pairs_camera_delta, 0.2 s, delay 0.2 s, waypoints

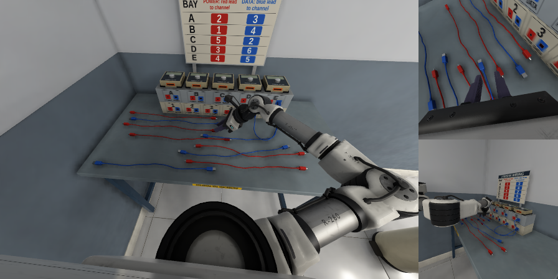R 43 -59 666, -62 29 73, 37 -71 60, 28. Base. Head 5 50. Camera 544, 0 -64 -76

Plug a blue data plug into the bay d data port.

position x=-54 y=+19 z=+21 rotation rx=-0.6 ry=-6.9 rz=-10.7 | base forward=+0 left=+0 turn_left=+0.0 | head pan=-0.5 tilt=-0.3
